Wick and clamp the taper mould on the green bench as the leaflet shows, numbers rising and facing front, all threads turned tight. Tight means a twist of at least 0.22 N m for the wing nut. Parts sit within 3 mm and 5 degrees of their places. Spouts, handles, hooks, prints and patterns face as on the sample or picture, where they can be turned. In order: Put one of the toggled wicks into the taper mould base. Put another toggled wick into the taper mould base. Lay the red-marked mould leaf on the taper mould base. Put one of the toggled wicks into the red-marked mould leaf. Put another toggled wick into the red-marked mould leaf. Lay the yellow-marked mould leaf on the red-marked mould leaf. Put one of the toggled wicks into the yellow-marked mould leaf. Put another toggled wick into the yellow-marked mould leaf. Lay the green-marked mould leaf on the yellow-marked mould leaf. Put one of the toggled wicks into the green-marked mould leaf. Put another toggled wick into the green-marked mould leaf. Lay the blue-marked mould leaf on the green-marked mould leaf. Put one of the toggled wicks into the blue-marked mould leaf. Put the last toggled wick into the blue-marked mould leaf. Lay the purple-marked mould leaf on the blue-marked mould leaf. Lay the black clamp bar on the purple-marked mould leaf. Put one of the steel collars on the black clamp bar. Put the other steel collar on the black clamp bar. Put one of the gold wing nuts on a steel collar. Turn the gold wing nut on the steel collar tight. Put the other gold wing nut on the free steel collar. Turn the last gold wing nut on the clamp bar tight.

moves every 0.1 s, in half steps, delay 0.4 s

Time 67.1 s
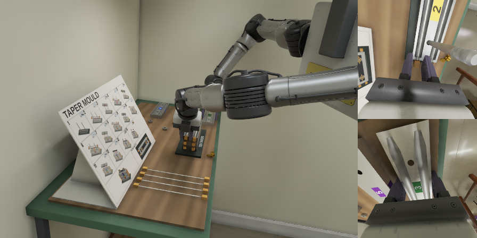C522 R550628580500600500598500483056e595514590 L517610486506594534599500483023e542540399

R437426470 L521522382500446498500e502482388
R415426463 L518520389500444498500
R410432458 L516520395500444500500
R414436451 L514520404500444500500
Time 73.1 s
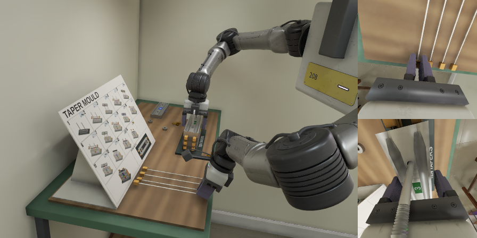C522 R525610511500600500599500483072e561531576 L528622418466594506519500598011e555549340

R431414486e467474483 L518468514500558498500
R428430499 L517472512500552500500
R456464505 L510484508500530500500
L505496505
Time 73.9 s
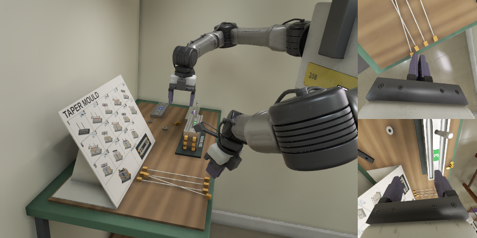C522 R509586509500600500599500483072e556524574 L534608423476594525573501568004e551531337

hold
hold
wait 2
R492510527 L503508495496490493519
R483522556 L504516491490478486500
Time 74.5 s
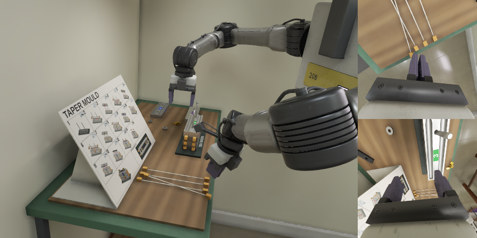C522 R510586509500600500599500483072e556524574 L534608423476594524573500568004e550531337

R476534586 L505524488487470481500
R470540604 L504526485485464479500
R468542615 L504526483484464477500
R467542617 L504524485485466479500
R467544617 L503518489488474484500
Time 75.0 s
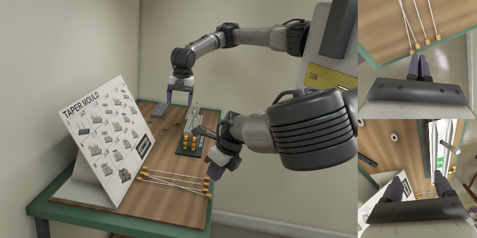C522 R507589516500600500599500483072e558524576 L535611422481596518565499576004e550532339

R466544615 L502512493493482489500
R466544615 L503506495496490493500e496496507
R467544617
R467544617e481512488
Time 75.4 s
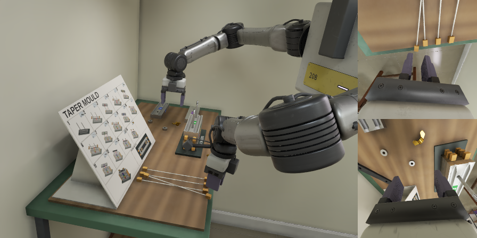C522 R500598541500600499599500483072e565524580 L536616418493600504544500590023e549536342

R466544613
R467540603
R472536587
R479526565 L500500500
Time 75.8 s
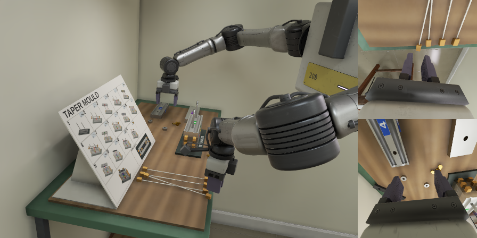C522 R493608566500600499599500483072e566526580 L536617418498600501538500592023e548536344

R486518543
R493508520
hold
hold
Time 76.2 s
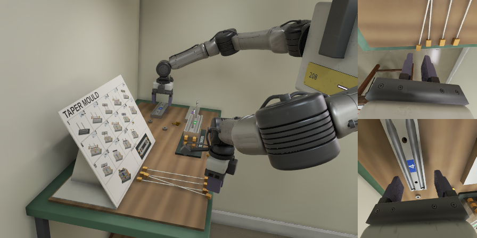C522 R487616587500600499599500483072e559531575 L536617418498600501538500592023e548536344

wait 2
L500524500
L500546500500500502500
L502550501
L500540502500500500484
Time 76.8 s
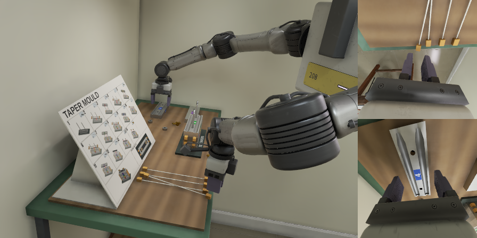C522 R486618591500600500599500483072e556534573 L536617418498600501538500592023e548536344

L500524500
hold
hold
L500500500
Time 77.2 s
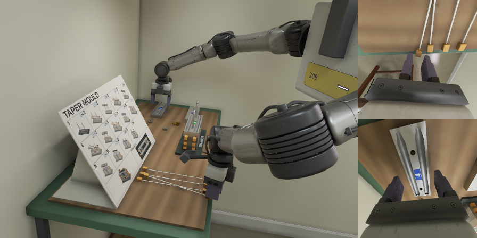C522 R486618591500600500599500483072e556534573 L536624418497600501538500592023e549541345

hold
L500496500
L500472500500504500500
L500448500500512500500
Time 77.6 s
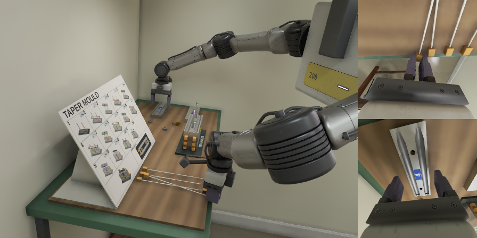C522 R486618591500600500599500483072e556534573 L536627418497600501538500592011e549543346

L498444500500530500500
L500450500500548500500e487450499
L500456500500556500500e488450501
L500462500498558500500e490454500
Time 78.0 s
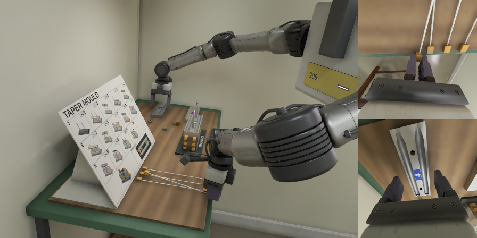C522 R486618591500600500599500483072e556534573 L536624418497600501540500592011e549541346

L500464500498558500500e492460502
L500464502500560500500e493458504
L499464504500560498500
L499466513500558498500
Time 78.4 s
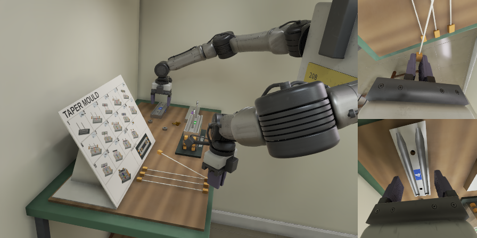C522 R486618591500600500599500483072e556534573 L536613418497600502569500572011e547531344

L495468538500556500500
L489472566500552500500
L484484594498540500500
L483492615500528500500e472502606
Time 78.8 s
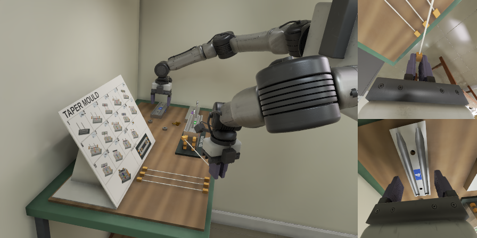C522 R486618591500600500599500483072e556534573 L536606418499600502593500536011e545522345

L483498624500520500500
L481498626500518500500
L481500624500516500500
L480500622500516502500
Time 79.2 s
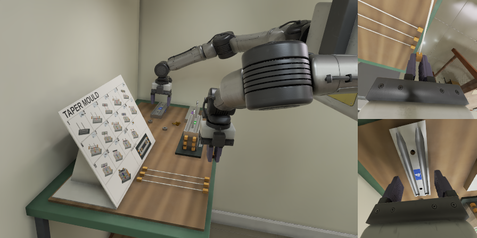C522 R486618591500600500599500483072e556534573 L534601434500600502600500503011e541519357

L479500608500514502500e508516603
L475500591500510502500e513512587
L472500562e513512561
L476500539502502500500e509510539
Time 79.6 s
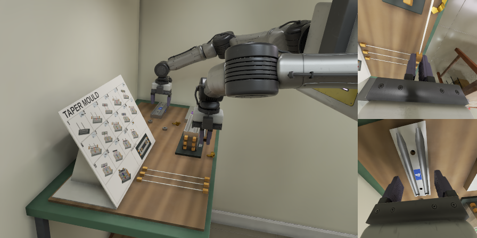C522 R486618591500600500599500483072e556534573 L530601461500600501599500489011e538523382

L483500516
hold
L500502500
hold
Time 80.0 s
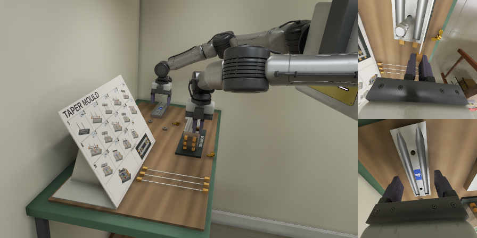C522 R486617591500600500599500483072e556534573 L525600478500600502599500483011e540526401

hold
hold
L500514498
L500528498498498500500
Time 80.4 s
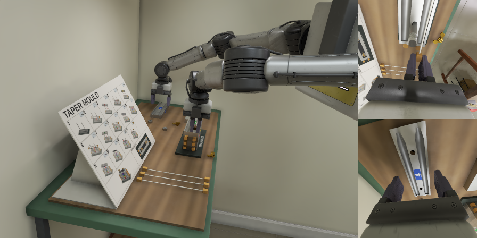C522 R486618591500600500599500483072e556534573 L523601479500600502598500483011e541527403

L500532500
L500526502500500500512e505524503
L500516500e503520497
hold
hold
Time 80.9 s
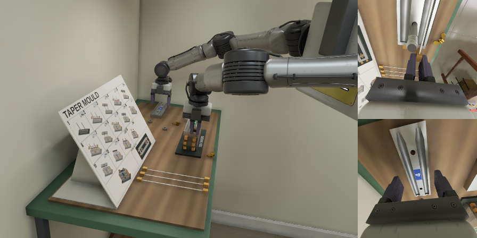C522 R486618591500600500599500483072e556534573 L523604479500600502599500483011e541529404

L500496498
L502476491500496502500
L505462478500490502500
L513486443505476503500
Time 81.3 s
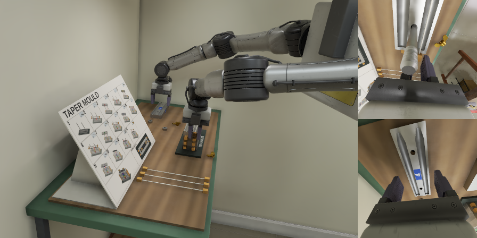C522 R486617591500600500599500483072e556534573 L523607479500600502599500483023e542532404

L523522410507464504500
L525538401510454506500e492506397
L523536416510448506500e499508410
L516528439510444508500e503512429
